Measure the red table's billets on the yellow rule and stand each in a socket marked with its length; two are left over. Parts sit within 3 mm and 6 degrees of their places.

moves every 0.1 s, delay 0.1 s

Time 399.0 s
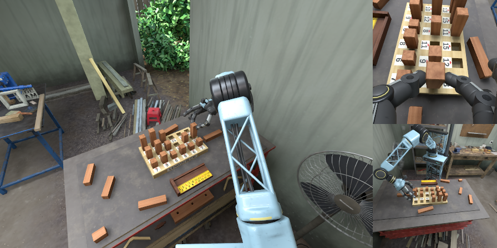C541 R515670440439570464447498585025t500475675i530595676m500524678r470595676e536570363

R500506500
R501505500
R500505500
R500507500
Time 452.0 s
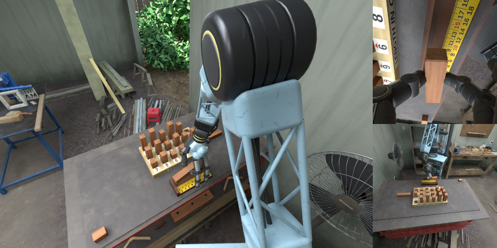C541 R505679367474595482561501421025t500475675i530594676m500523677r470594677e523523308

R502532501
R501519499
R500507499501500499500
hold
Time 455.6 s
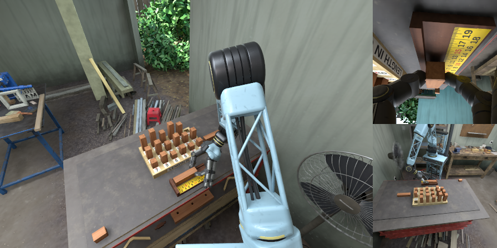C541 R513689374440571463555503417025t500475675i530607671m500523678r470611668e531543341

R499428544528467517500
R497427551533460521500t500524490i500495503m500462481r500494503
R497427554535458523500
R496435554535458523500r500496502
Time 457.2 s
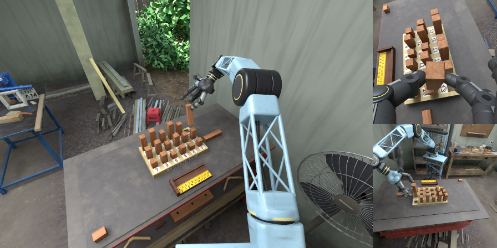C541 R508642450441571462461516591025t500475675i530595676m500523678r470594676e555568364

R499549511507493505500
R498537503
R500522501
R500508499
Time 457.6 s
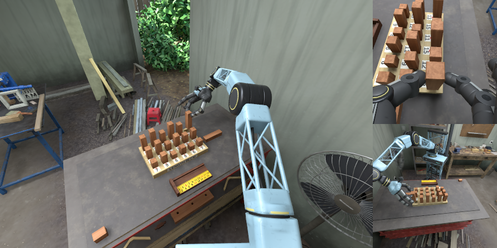C541 R508660456440570462446500584025t500475675i530595676m500523678r470594676e556583371

hold
hold
hold
hold
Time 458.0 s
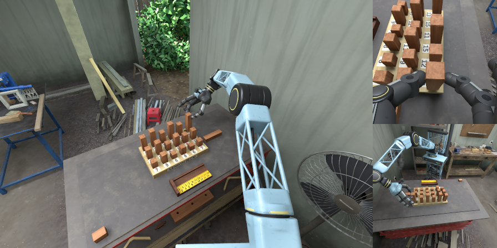C541 R508663456440570462447500585025t500475675i530595676m500523678r470594676e556583371

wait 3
R495500497502500501500
R492501494503501501500
R493502495
R498504498
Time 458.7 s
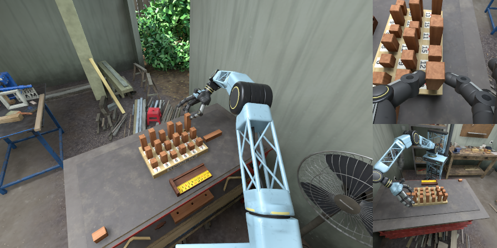C541 R506663455439571464447498585025t500475675i530595676m500523678r470594676e556580369

R500506501
R500504500e497502501
R500504499e497501501
R500507500e498502501
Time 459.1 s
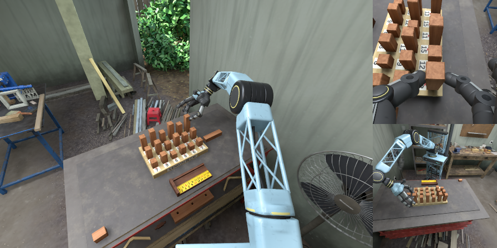C541 R505665455439571465448498585025t500475675i530595676m500523678r470594676e556579369

R500509500
R500508500
R500505499
hold
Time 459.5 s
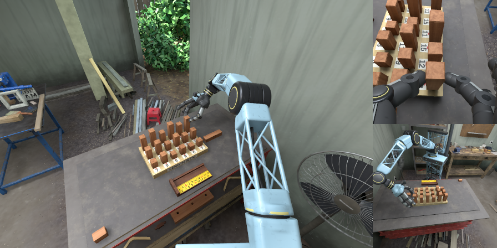C541 R505668455439571465448498585025t500475675i530595676m500523678r470594676e555581370

hold
hold
R500506500t500512496m500479492
R500511500t500499500m500499500
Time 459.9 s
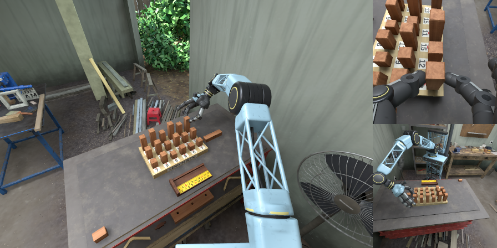C541 R505669455439571465448498585025t500475675i530595676m500523678r470594676e555581370

R500510500m500501500
hold
Rt500500499
R500499500t500499500m500500499
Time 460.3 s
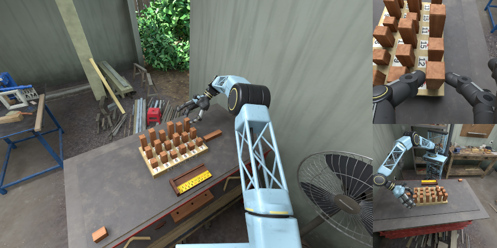C541 R505672455439571465448498585030t500473675i530595676m500526678r470594676e555582371

R500493500t500495500i500502499m500504500r500502499
R500485500t500490501i500515492m500510500r500515492
R501474499t500489500i500517491m500510500r500517491
R503470498501500498500t500494500i500516490m500506500r500516490
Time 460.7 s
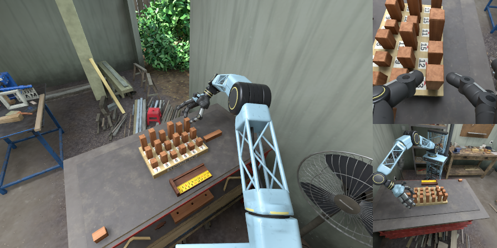C541 R505668455439571465448498585042t500467676i530604672m500532678r470603672e555581370

R510478496505500491500i500515489r500515489
R517489493509500485500i500512490r500513490
R523495490513500479500i500509493
R529497488515500475500r500505496
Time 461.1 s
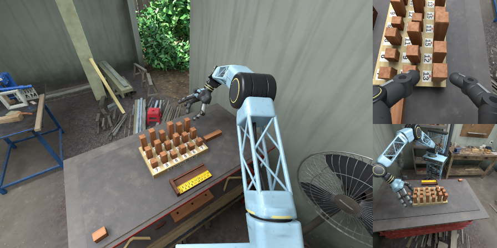C541 R510661453450581471448498585050t500463676i530621660m500535678r470621660e554570364

R530497487516500473500i500502498
R530499487516500473500r500502499
R530503487515499473500i500501499
R530510487515499472500i500503497
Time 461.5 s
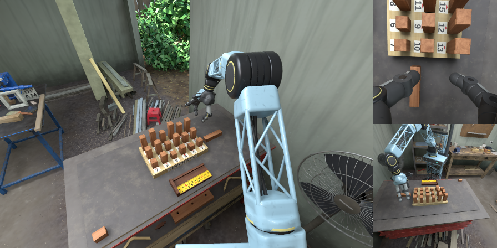C541 R523661448482598491447498585050t500463676i530621660m500535678r470625657e544550349

R528524489515500473500i500503497e458483474
R526537489514500475500i500504496e454494482
R522546491512500479500
R517549493510499483500
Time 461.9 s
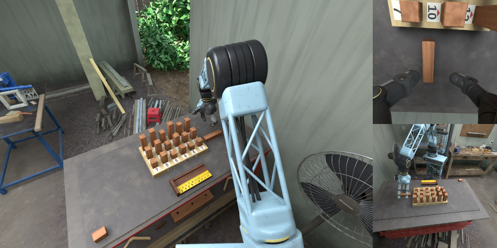C541 R535672444516598511447499585050t500463676i530621660m500535678r470625657e529542339

R510541495506499489500
R504526498503500494500
R502512500
hold
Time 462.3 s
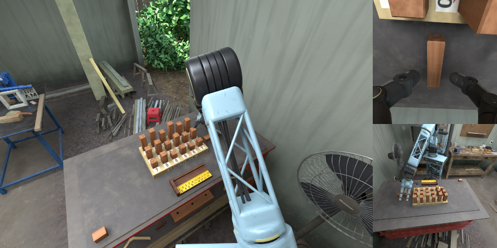C541 R539686443529594518447500585050t500463676i530622660m500535678r470625657e517547340

hold
hold
R500505500i500503497m500499500
R500511500t500503500m500496500
R500519500t500507500m500492500
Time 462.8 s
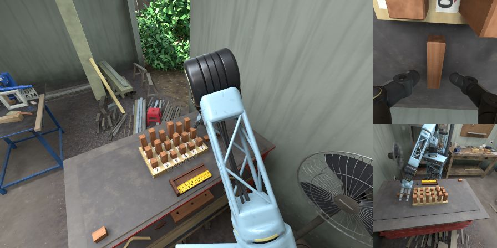C541 R539687443529594519447500585049t500463676i530622660m500535678r470625657e516548341

R501522500t500510500m500490500
R501520500t500511500m500489500
R500515500t500503500i500503497m500494499r500499501
R500507499t500512496i500501499m500481493r500496503
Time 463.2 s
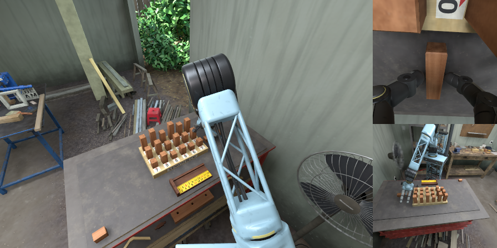C541 R540695443529594518447500585031t500471676i530621660m500525678r470625657e515552344

R500503499t500522491i500498502m500466483r500494505
Rt500529487i500495504m500457477r500493506
Ri500493505r500492506
Rt500529488i500493505r500492506
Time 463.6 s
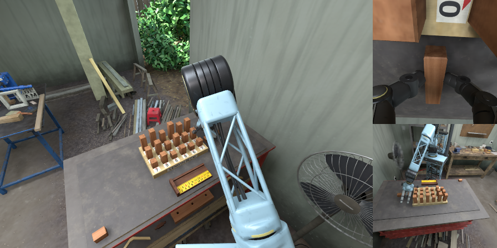C541 R540697443529594518447500585025t500474675i530618663m500522677r470619662e515553345

Ri500492505r500492506
R500499500i500492505r500492505
R500493500t500528488i500492505r500492505
R499482498500503501500i500493504r500494504
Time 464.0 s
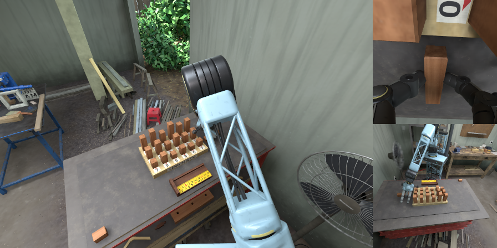C541 R540697443529594518447500585025t500474675i530608670m500522677r470610669e515553345

R495460490502513505500i500494503r500493504
R491441479504525509500
R486436465505539514500i500496502r500498501
R483446457505550517500i500496502r500498501
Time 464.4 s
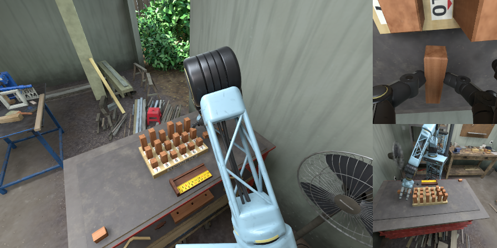C541 R538683438526595516462494592025t500474675i530600674m500522677r470601674e517544337

R481468454503556517500
R480486454500557516500e494483472
R480497454498557515500e491489478
R480499454496557513500
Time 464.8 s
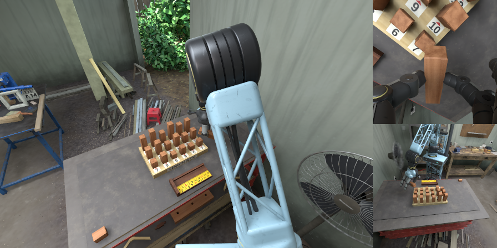C541 R530668420512599508537488592025t500474675i530597676m500522677r470599675e517532321

R481500454494556511500
R482500456492555510500
R482501457491553509500
R483500457489552507500
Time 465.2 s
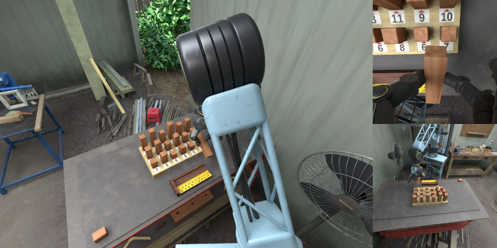C541 R522668402497600497593504537025t500474675i530596676m500522677r470599675e514527312

R482501457487551506500
R482503459485551505500
R483507459484550504500e491499490
R484522460483548502500e484507501
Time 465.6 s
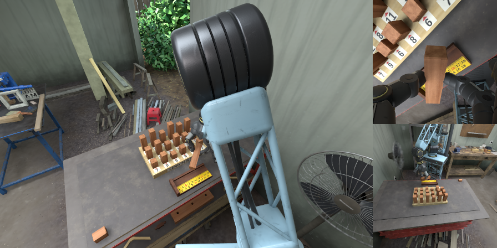C541 R514668384483598488592512464025t500474675i530596676m500522677r470599675e513524305

R485538463483543502500e479515514
R490550475487529501500e479523527
R496551488493514500500e482526533
R499539496497504500500e487522528
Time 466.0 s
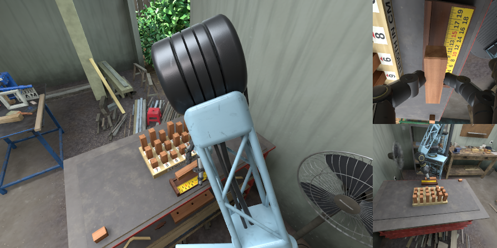C541 R508681370472594481556500417025t500474675i530596676m500522677r470599675e506529309

R500522499
R501508500
hold
R500500500
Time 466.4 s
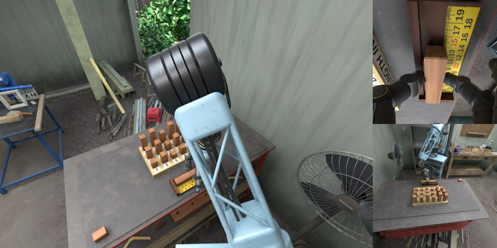C541 R508693369471593480553498415025t500474675i530596676m500522677r470599675e502536317

hold
R500500500t500522491i500499500m500467485r500499500
R496501500t500508498m500488497
R493501500500501501500t500499500i500501500m500499500r500501500
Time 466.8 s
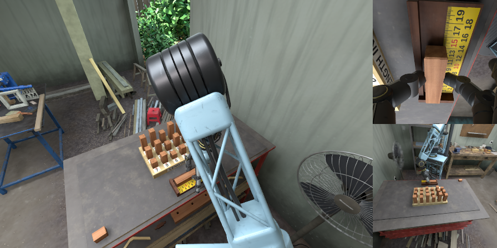C541 R508693369471594480553498415025t500474675i530596676m500522677r470599675e502536317

R494501500i500501500m500500499r500501500
Rm500500499
Rt500499500
Rt500497500m500501500
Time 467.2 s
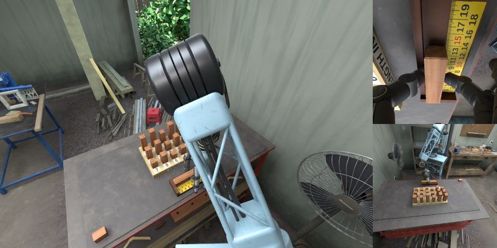C541 R506693369470593480552499415030t500472675i530597676m500525677r470599675e501536317

Rm500502500
hold
Rt500500499m500501500
Rt500499500i500514492m500502500r500512492
Rt500499501i500528481m500500501r500525482
Rt500502501m500497501
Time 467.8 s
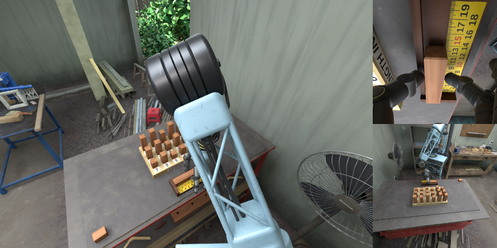C541 R506693369470593480552499415034t500470675i530599675m500527677r470601674e501536317

R500500499501499500500t500503501
Rt500504500m500495500
R500500499t500504500m500496500
Rt500504499m500493498
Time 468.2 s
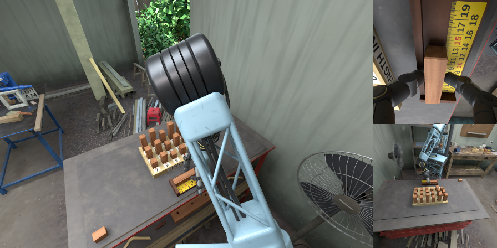C541 R506693369470593481553499415030t500471676i530624658m500525678r470624658e502536317

Rt500516495i500495504m500475490r500495504
Rt500526489i500493506m500460480r500493506
R500499500t500530487i500492506m500457476r500492506
R501492501t500530487i500492506r500492506
R503482503502497500500t500529488i500492506m500458478r500492506
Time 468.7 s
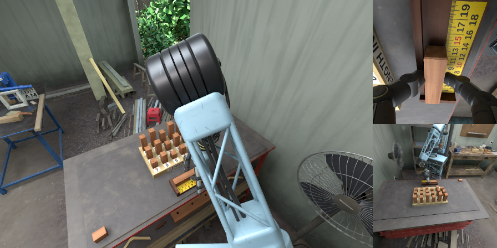C541 R506693368470593481553499415025t500474675i530618662m500522678r470618662e502536317

R507461511506487500500t500528488i500492505r500492505
R511444521510475500500i500492505m500459478r500492505
R516445534515461498500t500527489i500492505m500459479r500492505
R520459542517450497500t500526489i500492505m500460479r500492505e515488489
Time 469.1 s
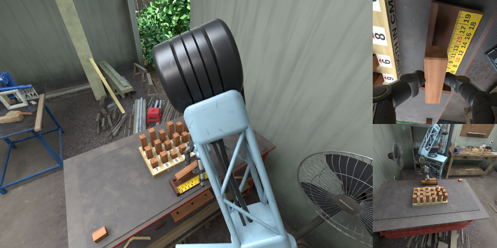C541 R509679373473595483567506426025t500474675i530608669m500522678r470608669e508528309

R519478545516447496500i500492505r500492504
R518492543515448495500i500493503r500492504
R519499542513448494500i500496502r500494503
R519500543511447492500
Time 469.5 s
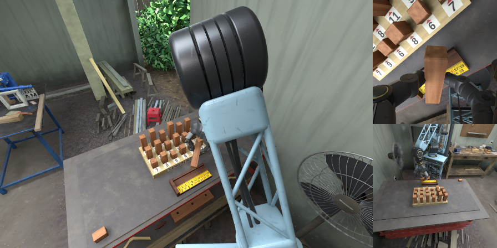C541 R516668390487599491599512490025t500474675i530599675m500522678r470599674e513526308

R519500545509446491500i500497501r500498501
R519501544507444490500
R520500545506443488500
R520501545503444487500e501512520
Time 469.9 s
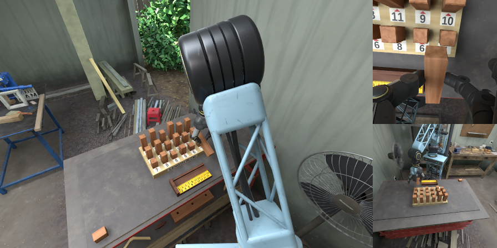C541 R525668408502600500577498563025t500474675i530595676m500522678r470595676e515529316

R520502546501444485500
R521507546499443483500
R520517546497444483500
R518534542495449483500
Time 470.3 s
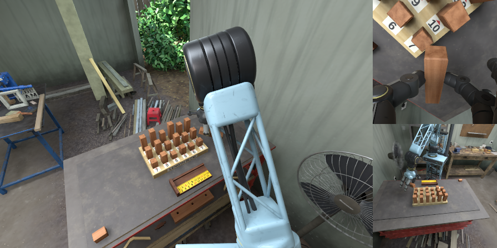C541 R533669427518598510506489599025t500474675i530594676m500522678r470595676e517535325

R515550534495459485500
R509557521497475490500
R504550509499489495500
R501535502
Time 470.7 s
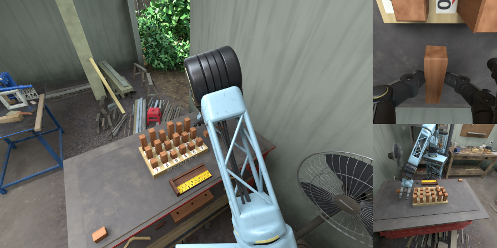C541 R540686442529594517449500586025t500474675i530594676m500522678r470595676e516547340

R500519499501499500500
R500507499
hold
hold
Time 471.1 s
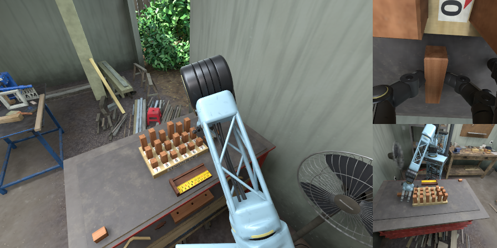C541 R540696442530594518446501584025t500474675i530594676m500522678r470595676e514553345

hold
R500501500t500516495m500475490
R500502500t500503499m500495499
Rt500499500m500500501
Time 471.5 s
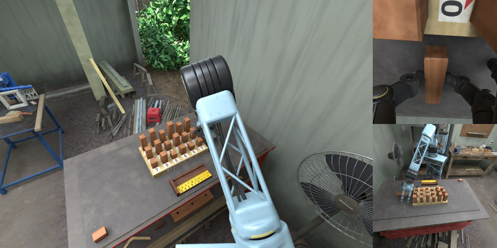C541 R540697442530594518446500584026t500474675i530594676m500523678r470595676e514553345

Rm500500499
Rt500500499m500500499
R500499500t500499500m500500499
R500493500t500496500m500503500
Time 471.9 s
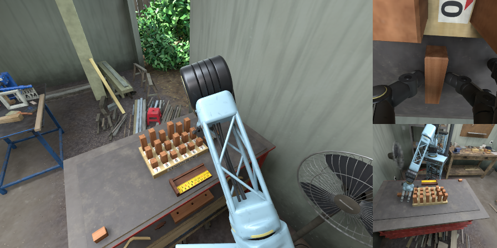C541 R540697442530594518446500584030t500472675i530594676m500525678r470595676e514553345

R500483500t500491500i500514493m500509500r500513493
R500462499t500489500i500517491m500511500r500520489
R499443498t500493500i500517490m500508500r500520488
R496432494t500498500i500516489r500516489
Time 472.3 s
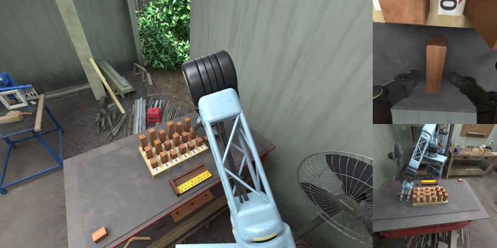C541 R540687442530594519446500584048t500463675i530607670m500534678r470610668e515549341

R489435488i500514490m500501500r500511491
R475452473i500510492r500507494e494472461
R463471458r500503497
R454488449i500501499r500505496
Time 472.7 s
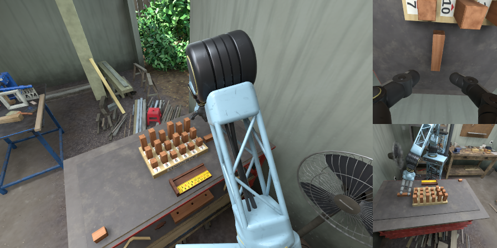C541 R533663435529594519446500584050t500462675i530622659m500536678r470621660e517535327

R452497446499499500500i500505496
R451501445i500505496r500503497
R450501445499499500500i500503497
R450501445
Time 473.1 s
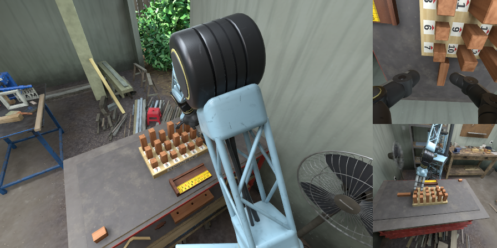C541 R514661413529594520445500583050t500462675i530625657m500536678r470625657e512527310

R450501445499499500500i500501499
R451501445i500503497
R451501446499499500500
R451501446i500503497
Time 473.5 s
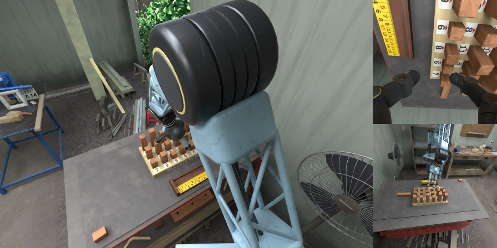C541 R493661390529594520444500583050t500462675i530623659m500536678r470625657e508522296

R450500446499499500500
R451500445
R451500446499499500500e490498475
R452500446e489499476
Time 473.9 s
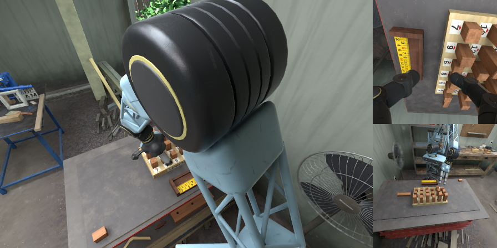C541 R473661367529594520443500582050t500462675i530623659m500536678r470625657e506520285

R451500446499499501500
R451500446499499501500
R452501446
R451501446499499500500
